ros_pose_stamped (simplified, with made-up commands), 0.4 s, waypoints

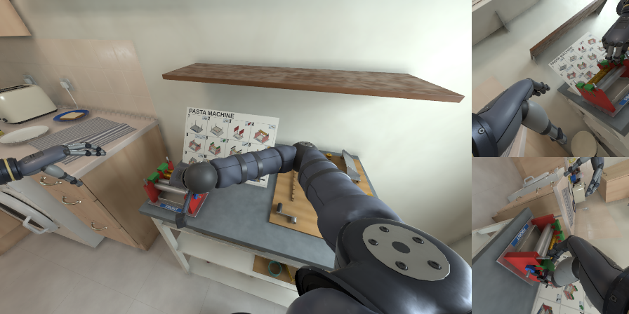R 515 -120 120, 36 -39 -85, 79 62 5, 17, tips 15 31 124, 23 62 125, 6 63 125, -11 43 56, -22 42 51. L 703 140 194, 19 -54 -82, -27 78 -57, 96, tips 15 12 123, 21 -106 124, 4 -106 125, -13 -107 122, -28 -104 102. Base. Head -33 39. Camera 122 -47 546, 65 -43 -63, -55 -84 0
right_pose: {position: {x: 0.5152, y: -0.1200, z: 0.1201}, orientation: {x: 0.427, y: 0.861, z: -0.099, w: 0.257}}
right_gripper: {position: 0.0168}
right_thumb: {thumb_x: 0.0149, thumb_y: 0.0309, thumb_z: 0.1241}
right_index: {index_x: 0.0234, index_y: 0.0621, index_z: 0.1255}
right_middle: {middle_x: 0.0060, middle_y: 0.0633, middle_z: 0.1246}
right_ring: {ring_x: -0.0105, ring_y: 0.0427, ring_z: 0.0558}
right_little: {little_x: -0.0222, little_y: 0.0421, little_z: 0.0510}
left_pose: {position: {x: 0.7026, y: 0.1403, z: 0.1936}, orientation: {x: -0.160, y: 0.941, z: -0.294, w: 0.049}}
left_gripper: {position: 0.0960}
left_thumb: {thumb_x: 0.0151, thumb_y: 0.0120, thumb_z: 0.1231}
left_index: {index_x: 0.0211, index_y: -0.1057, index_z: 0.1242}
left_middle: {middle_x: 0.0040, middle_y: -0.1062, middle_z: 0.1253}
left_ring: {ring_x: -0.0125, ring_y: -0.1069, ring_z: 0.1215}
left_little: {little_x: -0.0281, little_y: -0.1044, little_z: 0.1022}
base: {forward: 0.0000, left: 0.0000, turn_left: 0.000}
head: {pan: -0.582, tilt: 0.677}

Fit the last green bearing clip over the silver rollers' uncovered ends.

right_pose: {position: {x: 0.5154, y: -0.1198, z: 0.1113}, orientation: {x: 0.424, y: 0.863, z: -0.098, w: 0.257}}
right_gripper: {position: 0.0020}
right_thumb: {thumb_x: 0.0172, thumb_y: 0.0510, thumb_z: 0.1173}
right_index: {index_x: 0.0218, index_y: 0.0511, index_z: 0.1217}
right_middle: {middle_x: 0.0055, middle_y: 0.0554, middle_z: 0.1211}
right_ring: {ring_x: -0.0107, ring_y: 0.0429, ring_z: 0.0554}
right_little: {little_x: -0.0218, little_y: 0.0421, little_z: 0.0511}
left_pose: {position: {x: 0.7022, y: 0.1404, z: 0.1940}, orientation: {x: -0.160, y: 0.941, z: -0.294, w: 0.049}}
base: {forward: -0.0001, left: 0.0000, turn_left: 0.000}
head: {pan: -0.580, tilt: 0.677}
